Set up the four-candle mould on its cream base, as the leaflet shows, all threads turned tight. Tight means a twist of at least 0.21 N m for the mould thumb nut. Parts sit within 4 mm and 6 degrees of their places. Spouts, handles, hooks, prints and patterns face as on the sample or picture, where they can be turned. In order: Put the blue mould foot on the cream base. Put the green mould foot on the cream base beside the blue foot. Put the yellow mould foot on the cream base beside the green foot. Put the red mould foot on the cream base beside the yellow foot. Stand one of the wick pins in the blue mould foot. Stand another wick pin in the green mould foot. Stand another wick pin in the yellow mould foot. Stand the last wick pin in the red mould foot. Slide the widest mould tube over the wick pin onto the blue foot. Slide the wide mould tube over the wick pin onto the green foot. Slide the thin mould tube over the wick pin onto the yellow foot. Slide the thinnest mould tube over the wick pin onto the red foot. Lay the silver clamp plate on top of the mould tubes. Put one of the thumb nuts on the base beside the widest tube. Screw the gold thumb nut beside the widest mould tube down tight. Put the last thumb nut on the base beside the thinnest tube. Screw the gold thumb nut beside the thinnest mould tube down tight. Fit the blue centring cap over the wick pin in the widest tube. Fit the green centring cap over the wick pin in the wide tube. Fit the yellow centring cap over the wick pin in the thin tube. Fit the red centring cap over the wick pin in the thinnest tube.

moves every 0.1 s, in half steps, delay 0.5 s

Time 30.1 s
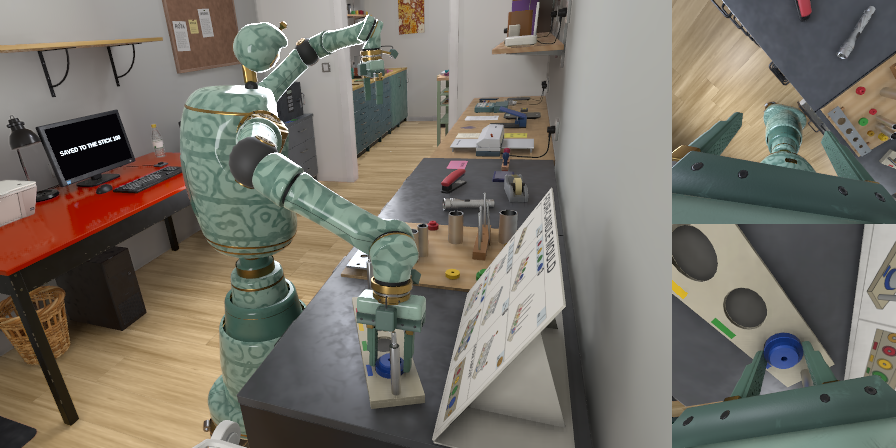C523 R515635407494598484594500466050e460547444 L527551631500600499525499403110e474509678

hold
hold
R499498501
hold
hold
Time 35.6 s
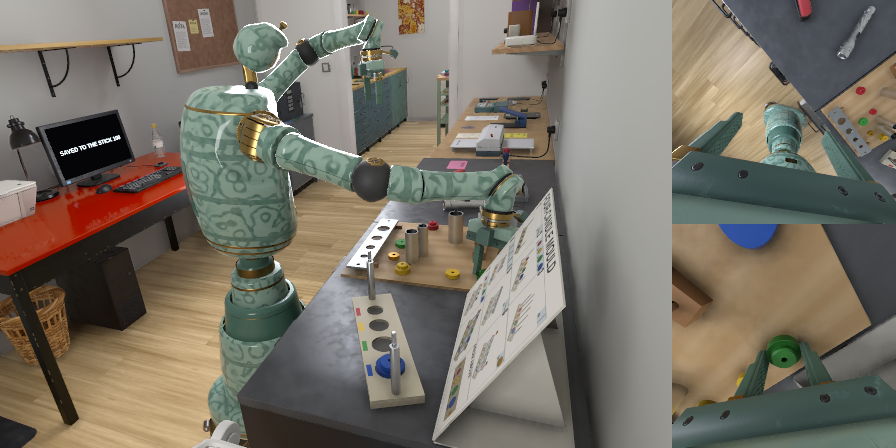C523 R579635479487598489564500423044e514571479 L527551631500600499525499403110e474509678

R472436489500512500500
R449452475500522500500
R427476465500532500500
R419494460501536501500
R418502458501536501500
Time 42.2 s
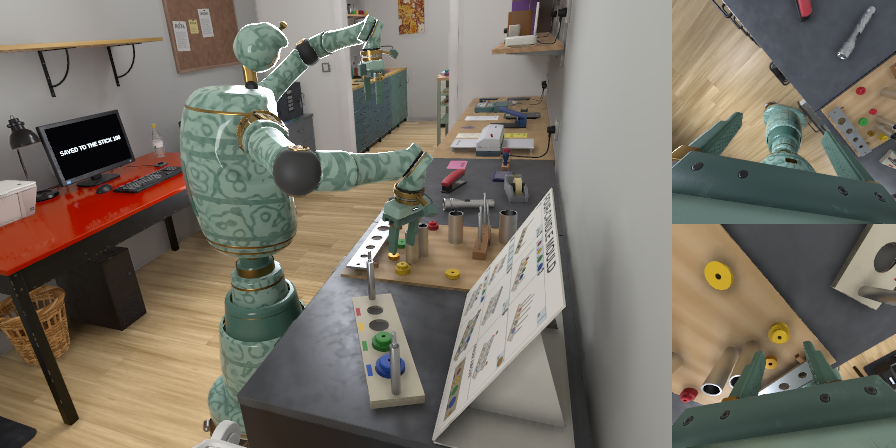C523 R531624497488598513423499436053e479556449 L527551631500600499525499403110e474509678

hold
hold
R500514500
R499528499
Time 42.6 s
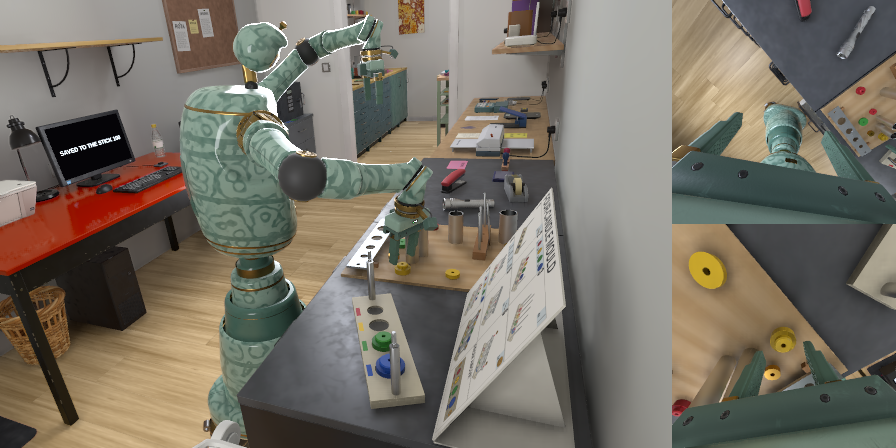C523 R531628497489599513423500436053e480557449 L527551631500600499525499403110e474509678

R499532499
R500526500
R500516500
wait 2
R499498499500500500460
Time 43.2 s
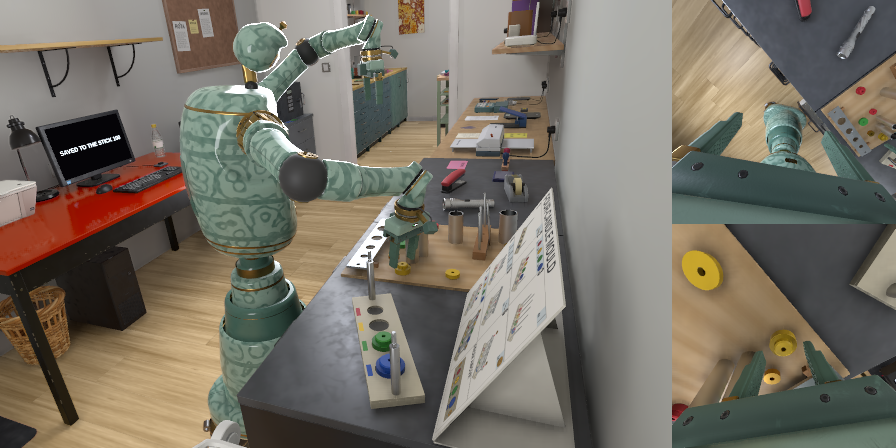C523 R531631497489598513423500436053e480558449 L527551631500600499525499403110e474509678

R499498499500500500460
R500498500500500500460
R499498501500500500490
R499498501500500500490
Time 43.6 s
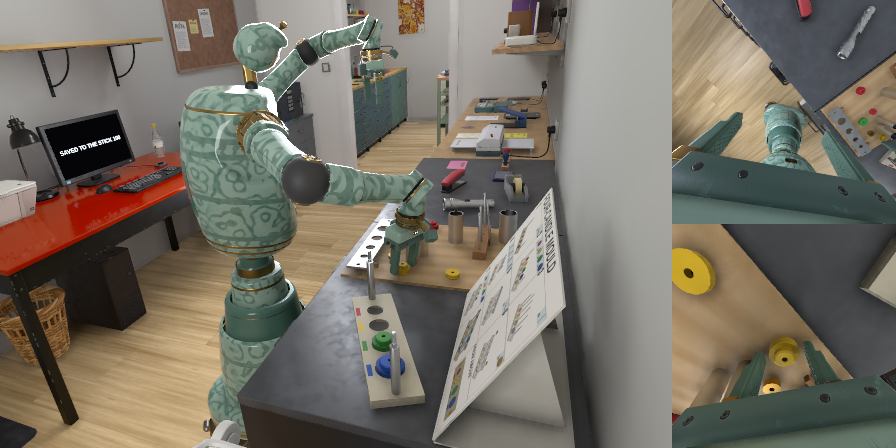C523 R532635497489598513423500436053e481559450 L527551631500600499525499403110e474509678

R500500500500500500490
hold
hold
hold
hold
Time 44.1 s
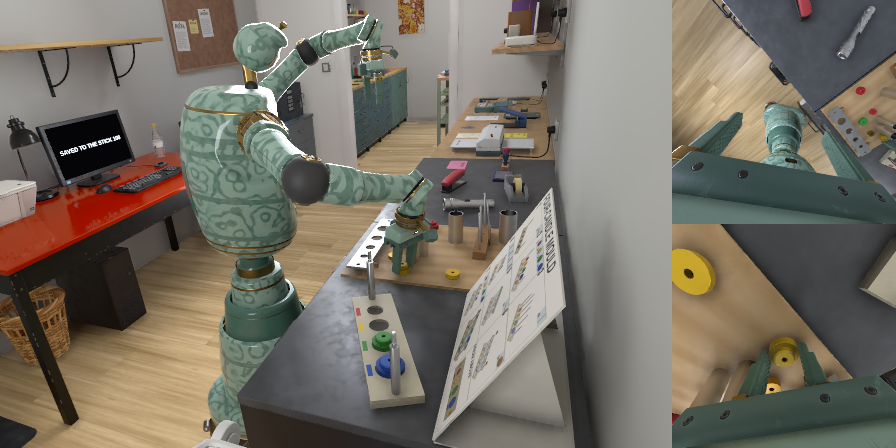C523 R532635497489598513423500436038e481559450 L527551631500600499525499403110e474509678

hold
R499480499
R500462494
R504458470
R506466442
R505480415
R503492400
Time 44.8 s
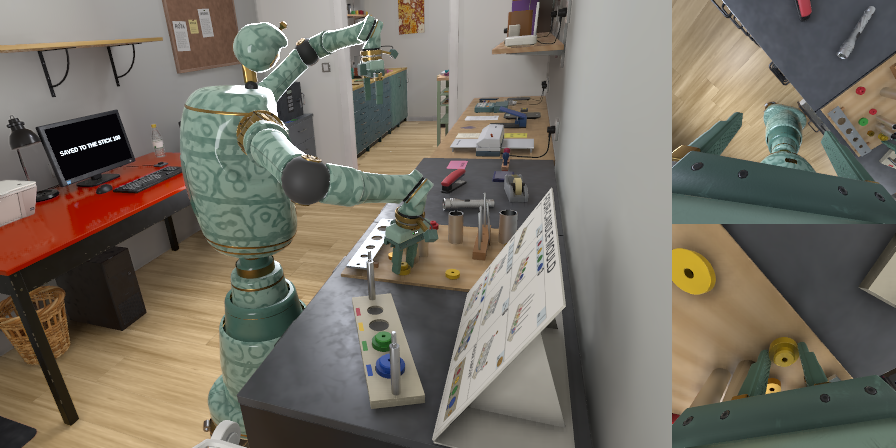C523 R532635497489598513423500436038e481559450 L527551631500600499525499403110e474509678

R496498393
R488498393
R472496397e462478491
R458496403
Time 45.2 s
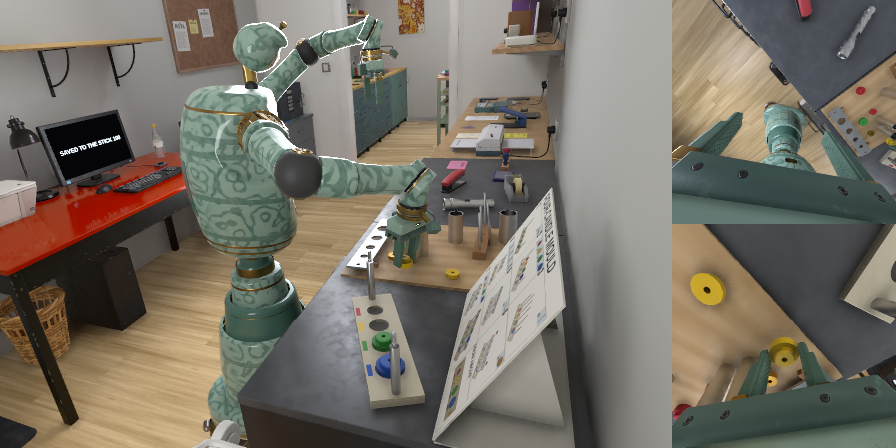C523 R533627490489598513423500436038e478555448 L527551631500600499525499403110e474509678

R442496410
R431498419
R433506431
R444514445
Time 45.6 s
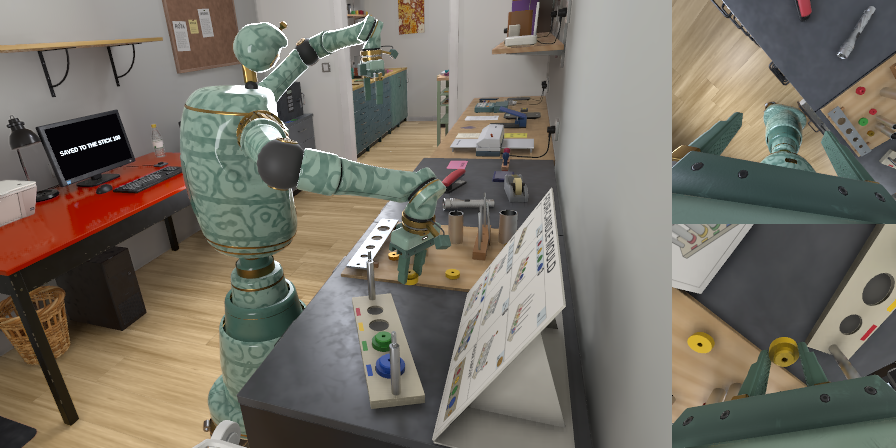C523 R532627468489598514423500436038e471549446 L527551631500600499525499403110e474509678

R469518469
R489520489
hold
R499502501
